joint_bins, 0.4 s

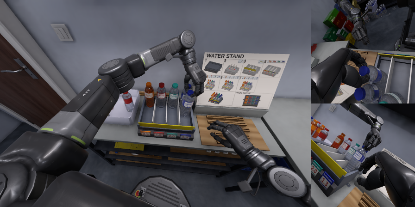R joints 55 76 -88 136 -55 -23 117, 387 -134 150, 52 49 -71, 52 48 71, 16, tips 15 31 124, 24 62 126, 6 62 126, -10 40 66, -21 39 60. L joints 93 9 -77 51 118 -94 -78, 519 -6 233, 0 0 -100, 56 83 0, 22, tips 16 -29 124, 23 -65 125, 5 -66 125, -10 -43 56, -22 -42 51. Torso joints 277. Base. Head 19 45. Camera 96 24 586, 63 23 -74, 32 -95 -2

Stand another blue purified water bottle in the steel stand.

128 128 128 128 127 128 129 42 128 128 128 128 128 128 128 128 128 128 128 128 128 128 128 125 133 129 136 126 137 137 19 127 128 127 128 128 128 128 128 128 128 128 128 128 128 128 128 128 128 128 128 128
